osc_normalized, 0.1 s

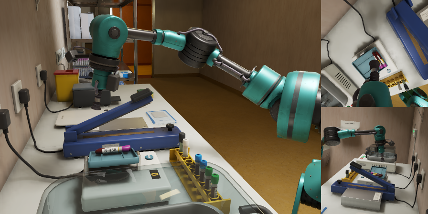R 399 -586 183, 15 -15 -98, -92 -39 -8, 40. Camera 843 -142 376, -82 -49 -29, -51 86 2

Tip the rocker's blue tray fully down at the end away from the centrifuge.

[-0.002, 0.002, 0.006, 0.000, 0.000, 0.000, -1.00]
